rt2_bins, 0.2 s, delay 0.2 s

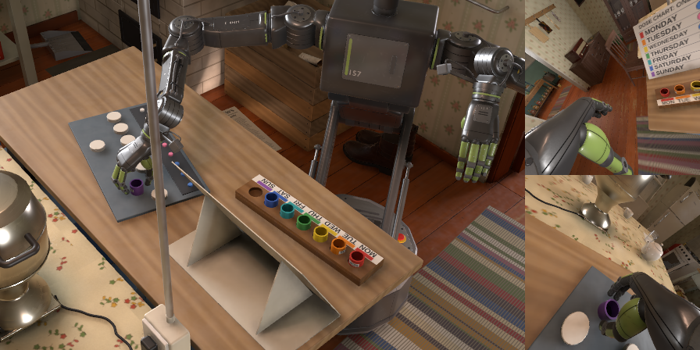R 498 -543 37, -1 -1 -100, 68 -73 0, 45, tips 15 17 125, 24 76 125, 6 77 125, -10 40 66, -22 39 59. L 436 246 285, 0 0 -100, -100 0 0, 96, tips 15 12 123, 21 -106 124, 4 -106 125, -13 -107 122, -28 -104 102. Base. Camera 1689 77 1262, -72 -17 -67, -26 96 4

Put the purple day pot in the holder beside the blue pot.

0 128 128 128 128 128 128 164 128 133 128 128 124 128 128 124 128 128 128 128 128 128 128 128 128 128 128 128 128 0 128 128 128 128 128 128 128 128 128 128 128 128 128 128 128 128 128 128
